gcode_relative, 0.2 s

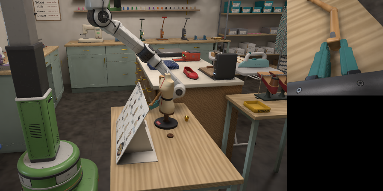R 641 48 37, -77 28 -57, 34 94 0, 21. Base. Camera 387 -1351 654, 13 93 -35, 99 -14 -1

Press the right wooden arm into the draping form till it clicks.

G91 G1 X1.6 Y0.0 Z20.4 A-0.1 B-0.5 C-0.2 S0.0
